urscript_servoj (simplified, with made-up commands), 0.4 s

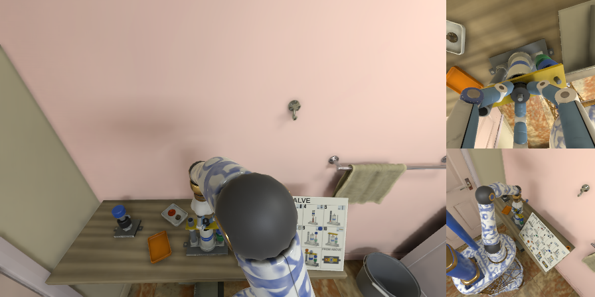R joints -57 20 -31 111 12 53 159, 414 212 180, 0 0 -100, -75 -66 0, 23, tips 0 -20 147, 16 9 147, -17 9 147. Torso joints 532. Base. Camera 29 150 776, 83 -1 -55, -2 -100 0
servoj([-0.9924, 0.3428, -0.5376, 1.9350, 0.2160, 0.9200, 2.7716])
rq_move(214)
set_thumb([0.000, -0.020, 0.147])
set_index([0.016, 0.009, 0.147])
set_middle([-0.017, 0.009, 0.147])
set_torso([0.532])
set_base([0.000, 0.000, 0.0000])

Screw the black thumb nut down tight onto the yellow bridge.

servoj([-1.0026, 0.3435, -0.5510, 1.9383, 0.2207, 0.9176, 2.8366])
rq_move(201)
set_thumb([0.000, -0.024, 0.147])
set_index([0.020, 0.012, 0.147])
set_middle([-0.021, 0.012, 0.147])
set_base([0.000, 0.000, 0.0001])
